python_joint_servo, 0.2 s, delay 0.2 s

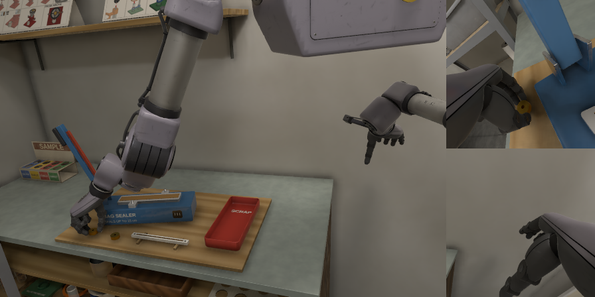R joints -36 7 131 143 60 -107, 304 -285 172, 33 -8 -94, 55 -79 26, 96, tips 15 -12 123, 26 105 124, 5 106 125, -16 106 122, -40 102 103. L joints 0 26 60 -13 -55 89, 366 600 35, 0 0 -100, -17 -98 0, 23, tips 15 -27 124, 22 -65 125, 5 -65 125, -12 -43 55, -28 -40 51. Torso joints 722. Base. Camera -562 318 570, 93 -14 -34, -18 -98 -9
right.servo_j([-0.635, 0.118, 2.294, 2.497, 1.049, -1.874])
right.gripper.move(0.096)
right.move_thumb(0.015, -0.012, 0.123)
right.move_index(0.026, 0.105, 0.124)
right.move_middle(0.005, 0.106, 0.125)
right.move_ring(-0.016, 0.106, 0.122)
right.move_little(-0.040, 0.102, 0.103)
left.servo_j([0.007, 0.447, 1.045, -0.233, -0.955, 1.546])
left.gripper.move(0.023)
left.move_thumb(0.015, -0.027, 0.124)
left.move_index(0.022, -0.065, 0.125)
left.move_middle(0.005, -0.065, 0.125)
left.move_ring(-0.012, -0.043, 0.055)
left.move_little(-0.028, -0.040, 0.051)
torso.move(0.722)
base.move(0.000, 0.000, 0.000)

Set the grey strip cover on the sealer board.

right.servo_j([-0.635, 0.119, 2.294, 2.497, 1.049, -1.873])
left.servo_j([-0.044, 0.469, 1.207, -0.195, -1.071, 1.529])
left.gripper.move(0.034)
left.move_thumb(0.015, -0.022, 0.124)
left.move_index(0.023, -0.071, 0.125)
left.move_middle(0.005, -0.071, 0.125)
left.move_ring(-0.012, -0.040, 0.063)
left.move_little(-0.027, -0.038, 0.057)
